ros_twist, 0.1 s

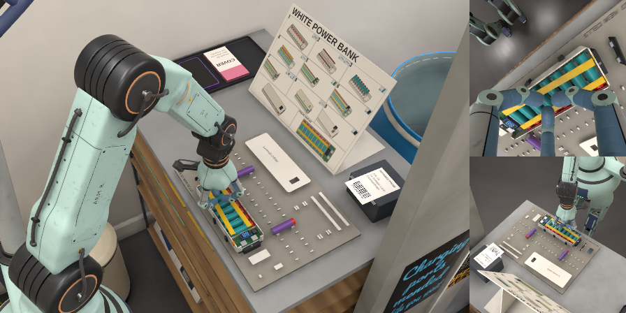R 363 151 59, 1 -1 -100, 92 40 0, 12, tips 0 -14 132, 12 7 132, -12 7 132. Base. Camera 40 -531 1062, 32 59 -74, 88 -48 0

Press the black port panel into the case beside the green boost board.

twist: {linear: {x: 0.031, y: 0.211, z: 0.002}, angular: {x: 0.01, y: -0.02, z: 0.24}}
gripper: {position: 0.013}
thumb: {thumb_x: 0.000, thumb_y: 0.000, thumb_z: 0.000}
index: {index_x: 0.000, index_y: 0.000, index_z: 0.000}
middle: {middle_x: 0.000, middle_y: 0.000, middle_z: 0.000}
cmd_vel: {linear: {x: 0.000, y: 0.000}, angular: {z: 0.00}}
